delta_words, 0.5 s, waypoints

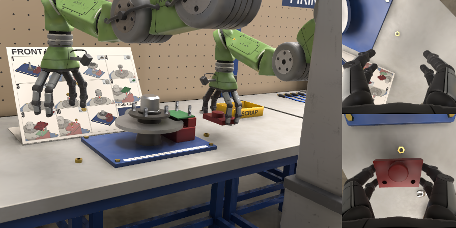R 179 298 1222, 0 100 0, -55 0 84, 94, tips 18 -56 148, 18 54 147, -18 54 147, -18 -56 147. L -266 221 936, 0 100 0, -45 0 -89, 105, tips 19 61 147, 18 -60 147, -18 -61 147, -18 61 147. Base. Camera 364, 1 24 97, 100 -5 0

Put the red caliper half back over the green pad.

R left 90 up 84 near 52 tipaway 0 close 15t500521500i500465497m500462496r500541496 L left 1 near 1 open 1i500500500m500499500r500500500 B500500500
